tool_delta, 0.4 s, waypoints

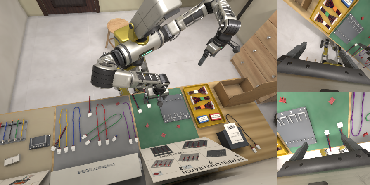R 158 795 378, 0 100 0, -97 0 -24, 110. L 434 609 555, 0 100 0, -79 0 -61, 110. Base. Camera 914, 7 88 47, 100 -8 0

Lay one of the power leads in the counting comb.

R494511541499502500500 L500500500 B501500500
